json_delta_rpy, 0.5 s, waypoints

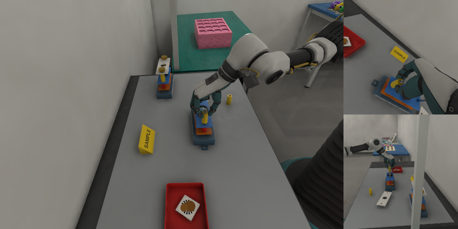R 570 -429 133, 0 0 -100, 80 -60 0, 13, tips 14 33 124, 23 60 125, 6 62 125, -11 43 56, -22 41 51. Base. Camera 899 -117 538, -40 -63 -67, -81 59 -7

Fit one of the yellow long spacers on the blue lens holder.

{"arm": {"position": {"x": -0.2, "y": 0.3, "z": -9.1}, "rotation": {"roll": -0.1, "pitch": -0.2, "yaw": -0.1}, "grip": 0.00, "thumb": {"thumb_x": 1.0, "thumb_y": 3.0, "thumb_z": -1.0}, "index": {"index_x": 0.0, "index_y": -2.0, "index_z": -1.0}, "middle": {"middle_x": 0.0, "middle_y": -2.0, "middle_z": -1.0}, "ring": {"ring_x": -0.2, "ring_y": 0.3, "ring_z": -0.4}, "little": {"little_x": 0.4, "little_y": 0.0, "little_z": 0.0}}, "base": {"forward": 0.2, "left": -0.1, "turn_left": 0.0}}
